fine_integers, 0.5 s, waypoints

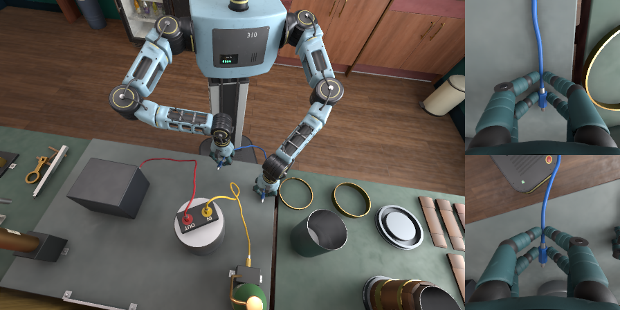R 375 -101 89, -3 3 -100, 56 83 1, 1, tips 18 -8 133, 19 10 133, -19 13 131, -19 -12 131. L 511 57 17, -3 1 -100, 41 91 0, 3, tips 18 7 133, 19 -12 132, -19 -13 131, -19 13 130. Base. Camera 823 -171 846, -52 13 -85, 17 98 4
37466,-10112,8946,-9046,-29733,-273,147,1822,-809,13252,1857,958,13275,-1857,1334,13062,-1857,-1236,13051,51130,5726,1659,-6595,-30424,-37,273,1841,730,13281,1857,-1163,13242,-1857,-1293,13066,-1857,1278,13019,0,0,0

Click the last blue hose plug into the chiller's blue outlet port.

37466,-10101,8962,-9039,-29744,-295,0,1818,2167,11289,1857,-3195,10104,-1857,-2413,10489,-1857,2459,10484,51195,5722,6284,-6594,-30427,-30,0,1842,-2351,11193,1857,3015,10154,-1857,2497,10483,-1857,-2365,10530,5,-1,1
